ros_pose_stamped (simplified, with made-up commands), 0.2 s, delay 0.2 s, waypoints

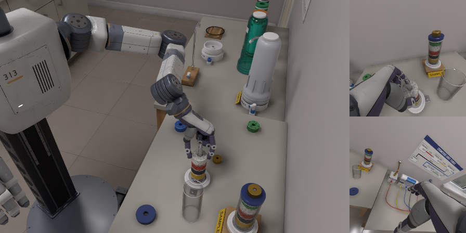R 472 -257 416, 0 0 -100, 100 0 0, 96, tips 15 -12 123, 21 106 124, 4 106 125, -13 107 122, -28 104 102. L 588 192 124, 22 -34 -91, -84 -54 0, 27, tips 15 -18 124, 15 -74 126, 7 -45 63, -11 -42 56, -22 -42 51. Base. Camera 843 -304 800, -42 60 -68, 81 58 1
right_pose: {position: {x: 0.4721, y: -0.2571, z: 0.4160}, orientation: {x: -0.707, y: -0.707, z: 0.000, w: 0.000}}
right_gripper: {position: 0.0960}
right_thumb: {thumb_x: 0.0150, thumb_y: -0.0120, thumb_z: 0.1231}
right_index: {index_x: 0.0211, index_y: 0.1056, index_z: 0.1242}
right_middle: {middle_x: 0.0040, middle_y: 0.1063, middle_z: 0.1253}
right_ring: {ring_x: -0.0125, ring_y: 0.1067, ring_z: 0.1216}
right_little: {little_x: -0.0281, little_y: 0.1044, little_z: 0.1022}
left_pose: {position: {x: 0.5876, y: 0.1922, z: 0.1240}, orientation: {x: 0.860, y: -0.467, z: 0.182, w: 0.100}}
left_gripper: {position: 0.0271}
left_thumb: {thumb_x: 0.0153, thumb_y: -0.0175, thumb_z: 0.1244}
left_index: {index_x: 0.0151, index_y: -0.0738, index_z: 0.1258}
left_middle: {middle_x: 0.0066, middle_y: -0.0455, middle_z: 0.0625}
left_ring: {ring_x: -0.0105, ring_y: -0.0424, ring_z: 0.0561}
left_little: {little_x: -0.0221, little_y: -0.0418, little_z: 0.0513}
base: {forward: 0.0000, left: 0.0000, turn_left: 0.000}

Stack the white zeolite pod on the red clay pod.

right_pose: {position: {x: 0.4720, y: -0.2569, z: 0.4163}, orientation: {x: -0.707, y: -0.707, z: 0.000, w: 0.000}}
left_pose: {position: {x: 0.5804, y: 0.2040, z: 0.1253}, orientation: {x: 0.861, y: -0.465, z: 0.182, w: 0.097}}
left_gripper: {position: 0.0426}
left_thumb: {thumb_x: 0.0151, thumb_y: -0.0041, thumb_z: 0.1245}
left_index: {index_x: 0.0151, index_y: -0.0882, index_z: 0.1258}
left_middle: {middle_x: 0.0066, middle_y: -0.0445, middle_z: 0.0676}
left_ring: {ring_x: -0.0105, ring_y: -0.0424, ring_z: 0.0591}
left_little: {little_x: -0.0211, little_y: -0.0398, little_z: 0.0533}
base: {forward: 0.0000, left: 0.0003, turn_left: 0.000}
